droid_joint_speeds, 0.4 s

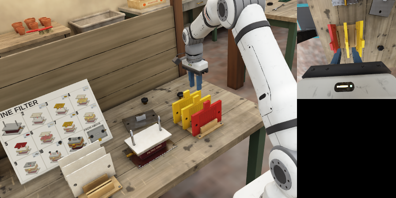R joints 106 40 83 0 57 -110, -113 -591 206, 1 0 -100, 6 -100 0, 34. Torso joints 565. Base. Camera 498 213 771, -37 -78 -52, -86 49 -14

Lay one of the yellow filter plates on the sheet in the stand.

[0.00, 0.09, 0.01, -0.01, -0.10, -0.01, 0.69, 0.000, 0.000, 0.000, 0.000]
